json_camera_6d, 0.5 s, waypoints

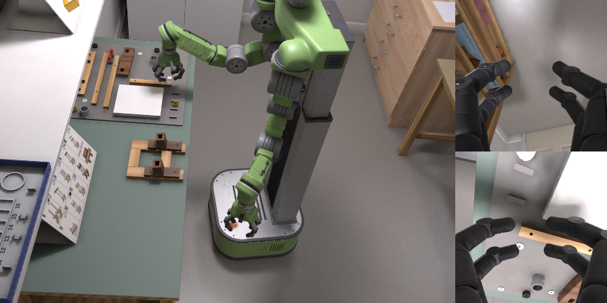R -262 -326 2213, -10 62 78, -94 21 -29, 32, tips 19 -24 131, 18 23 131, -18 23 131, -18 -23 130. L 49 276 1808, -9 65 76, 94 31 -15, 50, tips 18 33 146, 18 -33 147, -18 -33 147, -18 33 147. Base. Camera 1579, 10 -65 -76
{"right": {"position": [-0.262, -0.326, 2.213], "rotation": [0.339, 0.756, -0.560, -0.935, 0.208, -0.286], "gripper": 0.032, "thumb": [0.019, -0.024, 0.131], "index": [0.018, 0.023, 0.131], "middle": [-0.018, 0.023, 0.131], "ring": [-0.018, -0.023, 0.130]}, "left": {"position": [0.049, 0.276, 1.808], "rotation": [0.329, -0.698, 0.636, 0.940, 0.307, -0.149], "gripper": 0.050, "thumb": [0.018, 0.033, 0.146], "index": [0.018, -0.033, 0.147], "middle": [-0.018, -0.033, 0.147], "ring": [-0.018, 0.033, 0.147]}, "base": [0.000, 0.000, 0.000]}

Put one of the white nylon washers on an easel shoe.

{"right": {"position": [-0.269, -0.384, 2.325], "rotation": [-0.009, 0.791, -0.612, -0.995, -0.066, -0.070], "gripper": 0.030, "thumb": [0.019, -0.023, 0.131], "index": [0.018, 0.024, 0.130], "middle": [-0.018, 0.023, 0.130], "ring": [-0.018, -0.023, 0.131]}, "left": {"position": [0.049, 0.275, 1.808], "rotation": [0.329, -0.697, 0.637, 0.940, 0.307, -0.149], "gripper": 0.051, "thumb": [0.018, 0.034, 0.146], "index": [0.018, -0.034, 0.147], "middle": [-0.018, -0.034, 0.147], "ring": [-0.018, 0.034, 0.147]}, "base": [0.000, 0.000, 0.000]}
